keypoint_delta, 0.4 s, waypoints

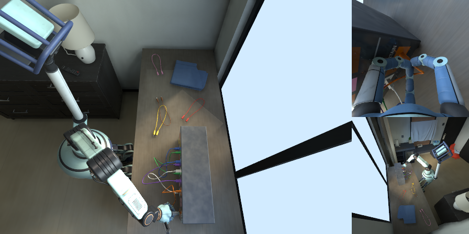R 49 1144 -58, 62 79 0, -79 62 0, 0, tips 0 -5 129, 9 3 134, -9 4 134. Base. Camera 1208, 4 89 45, 100 -5 0

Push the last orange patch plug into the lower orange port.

R497501500497503501505497501t500490502i502503496m498503496 B500500500
